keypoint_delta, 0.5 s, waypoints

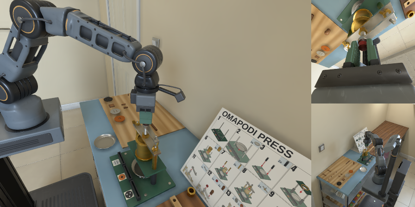R -17 303 439, -1 100 0, -3 0 -100, 19. Base. Camera 557, 2 49 87, 100 -5 0

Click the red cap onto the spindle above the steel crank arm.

R499507500502501490502501510 B500500500
